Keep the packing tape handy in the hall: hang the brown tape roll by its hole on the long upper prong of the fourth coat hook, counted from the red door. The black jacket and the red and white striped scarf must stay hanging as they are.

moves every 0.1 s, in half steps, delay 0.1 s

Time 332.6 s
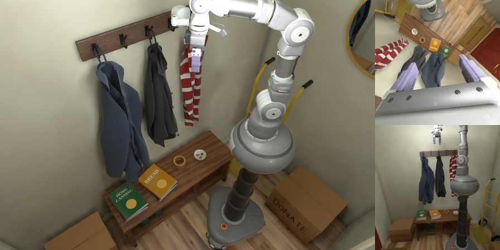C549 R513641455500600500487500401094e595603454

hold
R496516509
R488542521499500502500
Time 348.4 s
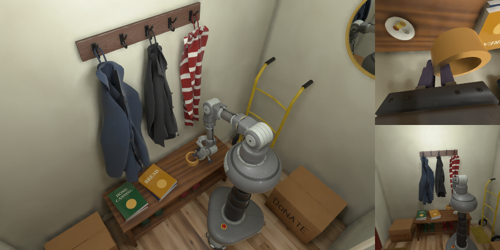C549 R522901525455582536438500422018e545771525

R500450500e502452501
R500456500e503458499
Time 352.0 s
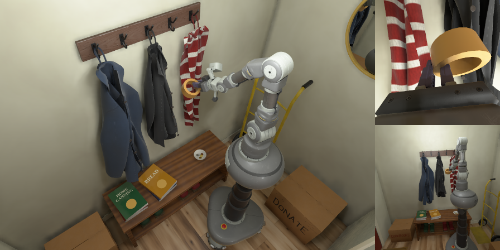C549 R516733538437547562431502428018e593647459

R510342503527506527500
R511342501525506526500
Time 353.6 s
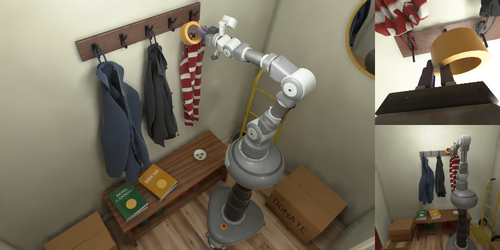C549 R516655545434503575424500434018e608649436

hold
R492486512501500503500
R484474523
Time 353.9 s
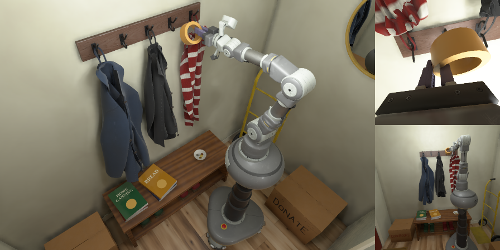C549 R516655545434503575424500434018e608649435

R473464538505500504500
R468462547506500505500
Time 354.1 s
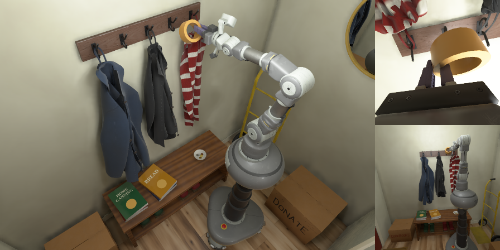C549 R514652547434502576424500434018e607648437

R463464553509500509500
R459466556511502510500
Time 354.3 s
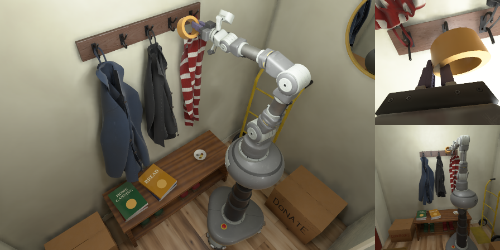C549 R512649552435500576424500435018e604648441

R456478558511502510500
R455492560511502510500
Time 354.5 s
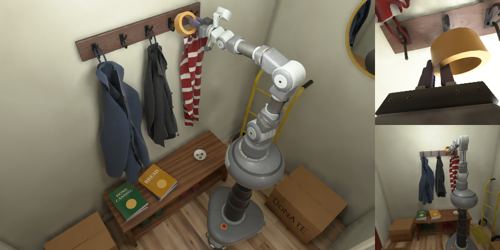C549 R508647556435496576424500435018e600647445

R457510555509500509500
R463524549508500506500
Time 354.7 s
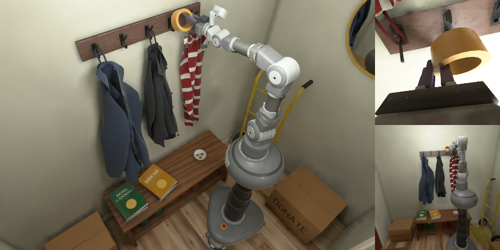C549 R504646561435492576424500435018e596646450

R468534538505500504500
R472540529
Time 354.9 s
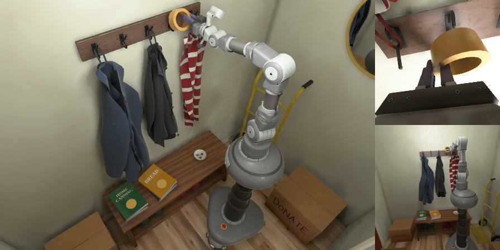C549 R501648565436489576424500435018e594646455

R479542521
R483542516
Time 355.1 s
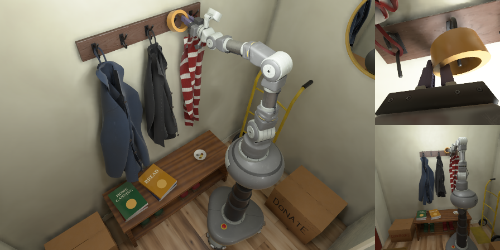C549 R499652568436488576424500435018e592647460

R488536512
R488532510
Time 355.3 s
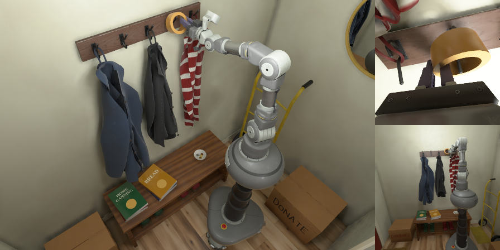C549 R497655569436488576424500435018e591647462

R492526507
R493522505
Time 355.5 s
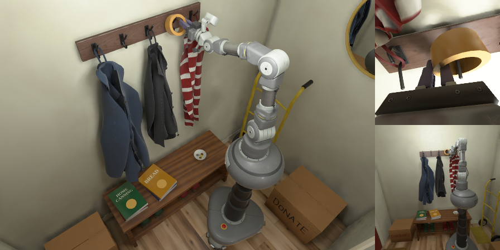C549 R496658570436488576424500435018e590647464

hold
hold
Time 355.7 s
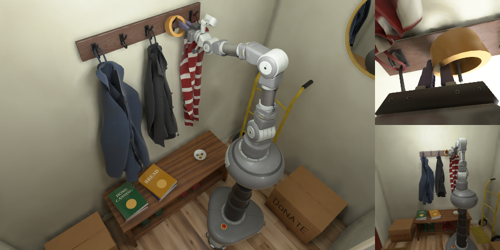C549 R496660571436488576424500435018e590647466

hold
hold
